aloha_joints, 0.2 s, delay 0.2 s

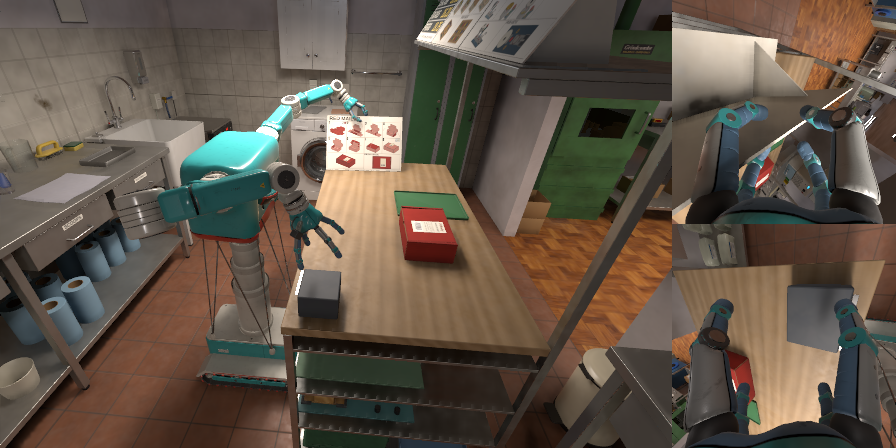R joints 96 115 -75 127 101 -73 -100, 388 -435 195, 43 1 -90, -64 71 -30, 126, tips 0 -73 123, 73 0 123, 0 72 123, -73 0 123. L joints 76 103 -69 46 -44 69 17, 474 737 261, 74 -13 -66, 42 86 30, 50, tips 0 32 123, 32 0 123, 0 -32 123, -32 0 123. Torso joints 375. Base. Camera 472 -1117 688, -6 85 -52, 100 9 3
[1.331, 1.791, -1.204, 0.802, -0.774, 1.210, 0.289, 0.40, 0.000, 0.032, 0.123, 0.032, 0.000, 0.123, 0.000, -0.032, 0.123, -0.032, 0.000, 0.123, 1.669, 2.005, -1.316, 2.213, 1.761, -1.277, -1.744, 1.00, 0.000, -0.073, 0.123, 0.073, 0.000, 0.123, 0.000, 0.072, 0.123, -0.073, 0.000, 0.123, 0.375, 0.000, 0.000, 0.000]

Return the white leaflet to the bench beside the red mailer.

[1.323, 1.779, -1.206, 0.802, -0.772, 1.193, 0.289, 0.40, 0.000, 0.032, 0.123, 0.032, 0.000, 0.123, 0.000, -0.032, 0.123, -0.031, 0.000, 0.123, 1.669, 2.005, -1.316, 2.213, 1.761, -1.277, -1.744, 1.00, 0.000, -0.073, 0.123, 0.073, 0.000, 0.124, 0.000, 0.072, 0.123, -0.073, 0.000, 0.122, 0.375, 0.000, 0.000, 0.000]
